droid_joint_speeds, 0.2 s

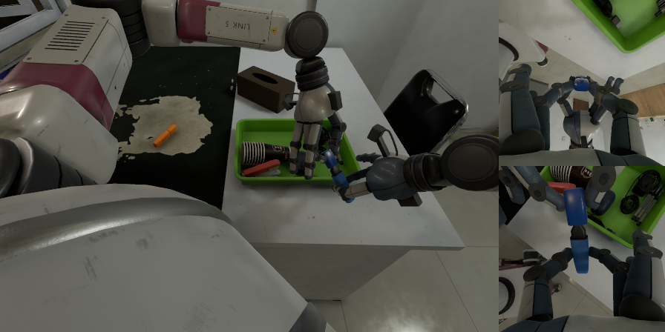R joints 126 6 50 97 -41 -17 59, 537 132 141, 5 61 -79, 100 -9 -1, 19, tips 0 -21 144, 23 81 144, 0 15 145, -23 81 144. L joints 116 58 73 106 119 64 32, 541 194 187, -2 -49 -87, 99 -13 5, 18, tips 0 18 144, 23 -81 144, 0 -18 146, -23 -82 144. Torso joints 152. Camera 173 57 540, 46 48 -75, 72 -69 0

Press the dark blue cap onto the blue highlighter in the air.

[0.00, 0.00, 0.00, 0.01, 0.00, 0.00, 0.00, 0.97, 0.000, 0.000, 0.000, 0.000, 0.000, 0.000, 0.000, 0.000, 0.000, 0.000, 0.000, 0.000, -0.03, -0.10, -0.06, 0.08, -0.13, -0.15, 0.15, 0.97, 0.000, 0.000, 0.000, 0.000, 0.000, 0.000, 0.000, 0.000, 0.000, 0.000, 0.000, 0.000, 0.000]
